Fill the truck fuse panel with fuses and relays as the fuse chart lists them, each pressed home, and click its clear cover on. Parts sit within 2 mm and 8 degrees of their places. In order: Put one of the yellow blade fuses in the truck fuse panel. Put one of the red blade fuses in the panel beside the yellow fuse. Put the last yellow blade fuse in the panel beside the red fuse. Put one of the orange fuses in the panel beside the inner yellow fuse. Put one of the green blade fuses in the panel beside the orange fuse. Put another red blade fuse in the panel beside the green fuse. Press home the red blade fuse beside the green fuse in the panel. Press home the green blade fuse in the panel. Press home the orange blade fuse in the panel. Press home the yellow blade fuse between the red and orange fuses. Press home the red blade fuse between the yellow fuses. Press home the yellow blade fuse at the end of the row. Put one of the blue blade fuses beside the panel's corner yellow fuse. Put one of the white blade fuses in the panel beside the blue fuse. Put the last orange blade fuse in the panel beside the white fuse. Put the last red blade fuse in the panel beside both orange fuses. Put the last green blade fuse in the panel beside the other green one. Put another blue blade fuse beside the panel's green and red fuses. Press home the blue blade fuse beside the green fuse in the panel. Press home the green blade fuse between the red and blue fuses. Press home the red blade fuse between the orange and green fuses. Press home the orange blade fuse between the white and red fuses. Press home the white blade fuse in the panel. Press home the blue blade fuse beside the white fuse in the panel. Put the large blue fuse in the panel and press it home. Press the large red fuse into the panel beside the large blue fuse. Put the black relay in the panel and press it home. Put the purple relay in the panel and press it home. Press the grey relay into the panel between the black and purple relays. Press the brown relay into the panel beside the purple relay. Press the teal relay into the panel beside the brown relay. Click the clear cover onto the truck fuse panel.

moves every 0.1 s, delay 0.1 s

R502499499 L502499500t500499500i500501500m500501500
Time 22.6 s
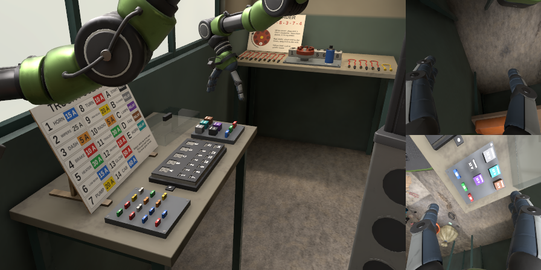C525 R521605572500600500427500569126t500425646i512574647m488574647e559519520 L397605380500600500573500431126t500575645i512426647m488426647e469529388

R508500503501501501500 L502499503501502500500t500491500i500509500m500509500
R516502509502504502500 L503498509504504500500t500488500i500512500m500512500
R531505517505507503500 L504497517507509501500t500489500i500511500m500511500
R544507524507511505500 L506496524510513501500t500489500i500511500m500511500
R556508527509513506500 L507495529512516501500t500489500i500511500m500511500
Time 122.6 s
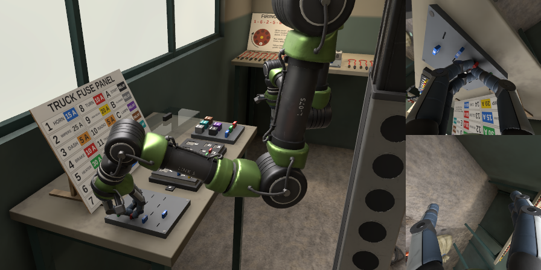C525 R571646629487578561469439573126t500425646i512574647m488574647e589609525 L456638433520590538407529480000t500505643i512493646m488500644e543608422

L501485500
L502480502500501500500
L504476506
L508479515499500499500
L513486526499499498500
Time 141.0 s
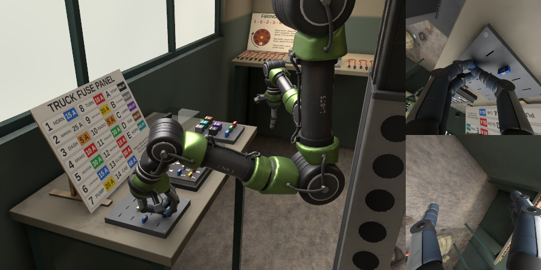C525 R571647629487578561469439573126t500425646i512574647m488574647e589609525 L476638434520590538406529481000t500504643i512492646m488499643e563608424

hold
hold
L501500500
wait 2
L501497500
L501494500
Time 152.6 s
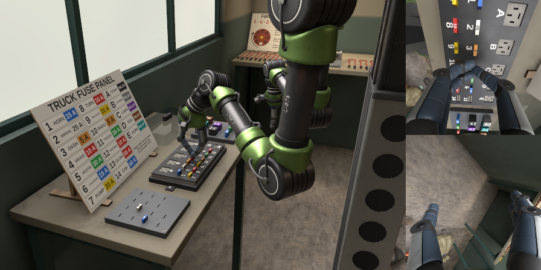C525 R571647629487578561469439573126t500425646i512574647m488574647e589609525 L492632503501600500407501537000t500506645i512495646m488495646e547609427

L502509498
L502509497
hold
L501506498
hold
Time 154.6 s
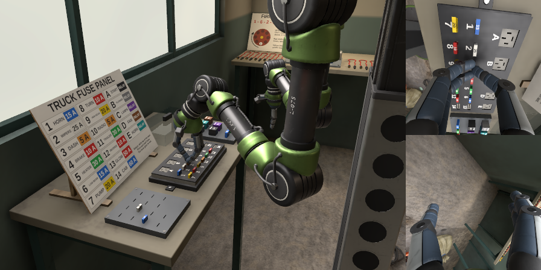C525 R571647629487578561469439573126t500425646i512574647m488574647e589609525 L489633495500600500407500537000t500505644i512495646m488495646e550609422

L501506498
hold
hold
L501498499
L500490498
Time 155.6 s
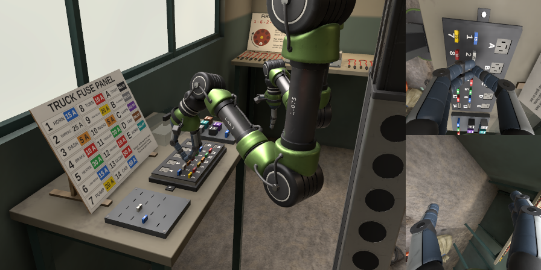C525 R571647630487578561469439573126t500425646i512574647m488574647e589609526 L487630491500600500407500537000t500506645i512495646m488495646e551609421

L498508490
L500510496
L501510498
L501510498
L502509498
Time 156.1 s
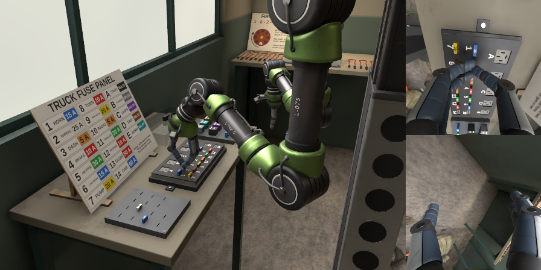C525 R571647629487578561469439573126t500425646i512574647m488574647e589609525 L486633487500600500407500537000t500506645i512495646m488495646e553609419

L502510498
hold
hold
hold
L501497499
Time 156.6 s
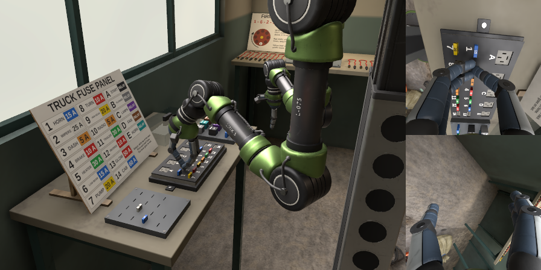C525 R571647629487578561469439573126t500425646i512574647m488574647e589609525 L486634487500600500407500537000t500506644i512495646m488495646e553608418

L500490498
L497486493
L494486486
L492492480
L492498477
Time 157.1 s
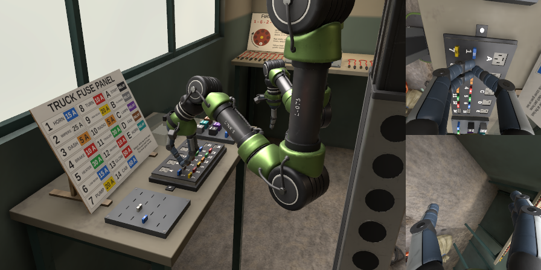C525 R570647630487578561469439573126t500425646i512574647m488574647e589609526 L485630485500600500407500537000t500506645i512495646m488495646e553609419

L494504482
L497508490
L500510496
L501510498
L502510499
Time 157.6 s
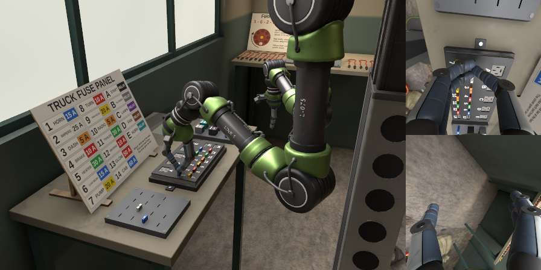C525 R571647629487578561469439573126t500425646i512574647m488574647e589609526 L483632479501600500407501537000t500506645i512495646m488495646e556608417

L502510498
hold
hold
hold
L500498499
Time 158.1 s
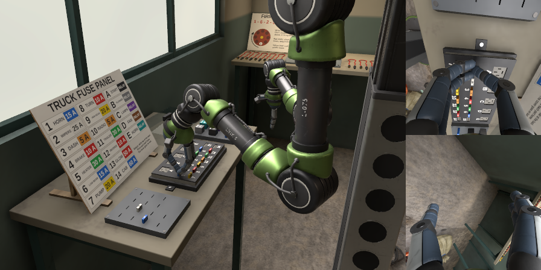C525 R571647629487578561469439573126t500425646i512574647m488574647e589609525 L483634479500600500407500537000t500506644i512495646m488495646e557608416

L500490500
L501485503
L504483507
L510487517t500502500i500498500m500498500
L516492528499500499500t500508500i500492500m500492500
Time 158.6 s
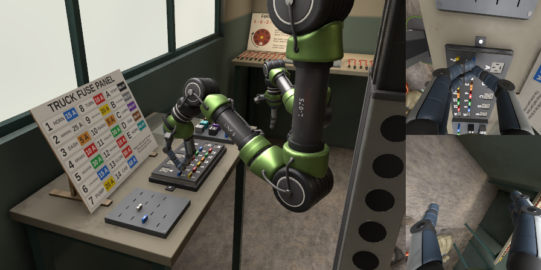C525 R570647629487578561469439573126t500425646i512574647m488574647e589609525 L484629481500600500407500537000t500506645i512495646m488495646e555608417

L522496541t500512501i500489500m500489500
L527498550499500498500t500510501i500490501m500490501
L530499555500500498500i500494500
L531499557500500497500m500497500
L531499557500499497500i500499500
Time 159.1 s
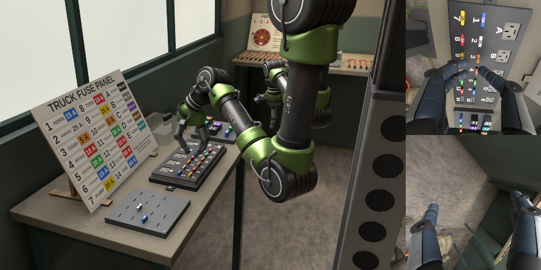C525 R570647629487578561469439573126t500425646i512574647m488574647e589609525 L493628500502600499407503537017t500518646i512484646m488484647e548609425

L531499557499500497500
L532499557
L532499557500500497500
L532499557500500497500
L531499556
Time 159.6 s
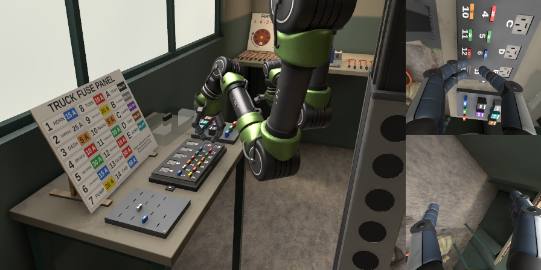C525 R571647630487578561469439573126t500425646i512574647m488574647e589609525 L507628525506600497407507536018t500518646i512483647m488483646e543606442

L530499556500500498500
L530499555500500498500
L527501550500500497500
L524504542
L517512529
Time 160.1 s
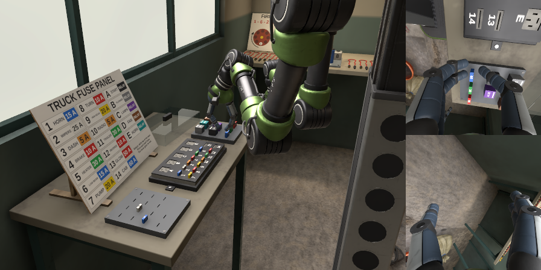C525 R571647630487578561469439573126t500425646i512574647m488574647e589609525 L519629548509599496407510536018t500518646i512483647m488483646e543600462

L511518518
L506521508
L502519503
L501512499
L500506499
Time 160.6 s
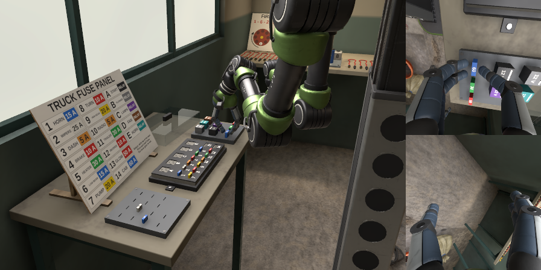C525 R571647629487578561469439573126t500425646i512574647m488574647e589609525 L523636555510599496407511536018t500518646i512483647m488483646e544597467

hold
hold
hold
Lt500495500i500504500m500504500
Li500505500m500505500
Lt500494500i500505500
